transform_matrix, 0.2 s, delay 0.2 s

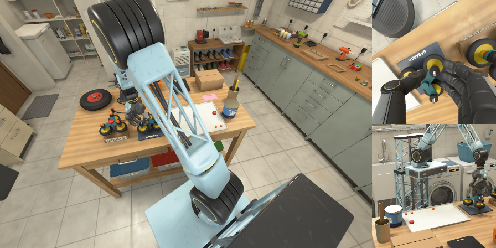R 687 56 1006, 0 0 -100, 78 63 0, 36, tips 0 -31 176, 30 28 178, 0 28 179, -30 28 178. Camera 4 160 1710, 54 -37 -76, -56 -83 0
matrix: -0.629 0.777 0.002 0.687 0.777 0.629 0.002 0.056 0.000 0.002 -1.000 1.006; gripper: 0.036; thumb: 0.000 -0.031 0.176; index: 0.030 0.028 0.178; middle: 0.000 0.028 0.179; ring: -0.030 0.028 0.178

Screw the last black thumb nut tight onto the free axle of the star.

matrix: -0.995 0.095 0.001 0.688 0.095 0.995 0.000 0.055 -0.001 0.000 -1.000 1.005; gripper: 0.035; thumb: 0.000 -0.030 0.176; middle: 0.000 0.029 0.179
